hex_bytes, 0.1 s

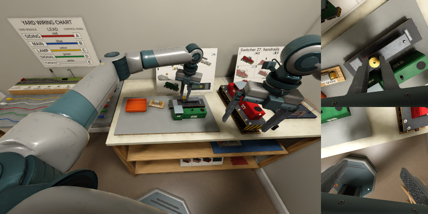R 324 369 262, 0 100 0, 94 0 -33, 128. L 145 472 526, 0 100 0, 92 0 -39, 25. Camera 562, 0 73 68, 100 0 0

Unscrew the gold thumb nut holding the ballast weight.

8008008008008008000008068027FF8087F3559FFF
